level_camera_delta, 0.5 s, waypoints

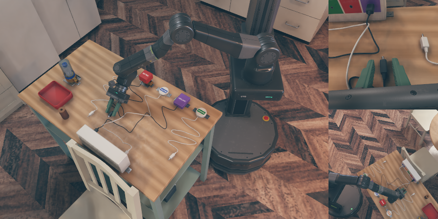R -347 1185 835, -44 58 -69, -84 0 54, 32. Base. Camera 1202, -5 81 58, 100 6 0

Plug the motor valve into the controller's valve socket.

R500500500500500500468 B500500500
